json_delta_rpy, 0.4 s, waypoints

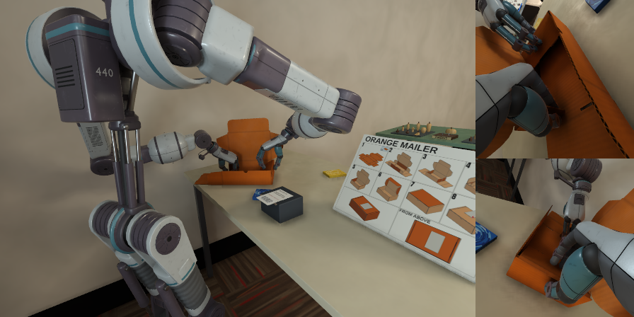R 642 -105 70, -4 12 -99, -33 94 12, 37, tips 21 29 152, 30 84 153, 6 87 153. L 596 107 23, 33 17 -93, -47 88 0, 0, tips 20 -46 152, 26 -63 152, 6 -63 154. Base. Camera -433 -581 481, 81 50 -29, 50 -86 -9

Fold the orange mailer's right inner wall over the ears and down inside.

{"right": {"position": {"x": -0.6, "y": 5.4, "z": -37.5}, "rotation": {"roll": -4.4, "pitch": -1.4, "yaw": 0.1}, "grip": 0.32, "thumb": {"thumb_x": 0.6, "thumb_y": 1.3, "thumb_z": 0.1}, "index": {"index_x": 0.0, "index_y": 5.0, "index_z": 0.8}, "middle": {"middle_x": 0.0, "middle_y": 1.8, "middle_z": 0.9}}, "left": {"position": {"x": -0.2, "y": 2.7, "z": -19.1}, "rotation": {"roll": 0.2, "pitch": 0.8, "yaw": 0.0}, "thumb": {"thumb_x": 5.0, "thumb_y": -28.0, "thumb_z": -11.5}, "index": {"index_x": 2.6, "index_y": 15.2, "index_z": -6.6}, "middle": {"middle_x": 0.6, "middle_y": 9.5, "middle_z": -4.8}}, "base": {"forward": 0.1, "left": -0.2, "turn_left": 0.0}}
